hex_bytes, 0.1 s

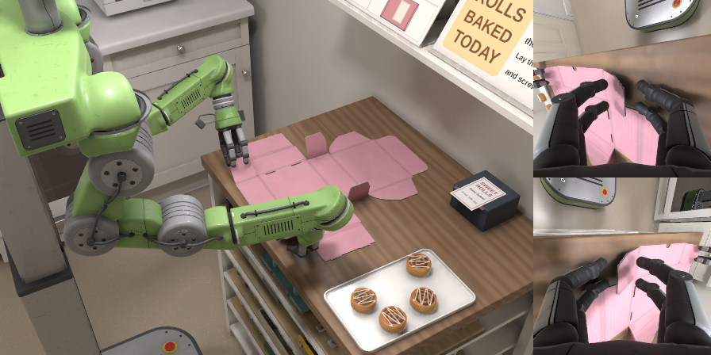R 25 1083 1057, -31 81 50, -43 -59 69, 40, tips 18 -28 146, 18 28 147, -18 28 146, -18 -29 147. L -119 1083 1352, 20 81 -55, -28 58 77, 40, tips 19 28 147, 18 -28 147, -18 -28 147, -18 29 147. Base. Camera 1973, -2 65 76, 100 3 0

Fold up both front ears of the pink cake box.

7EC87B7C47687F47F5B0A80080080080081A7F380080D80D8008008007EF78A7C788D7F5806AE1800800800800800800800800800800800800800800800
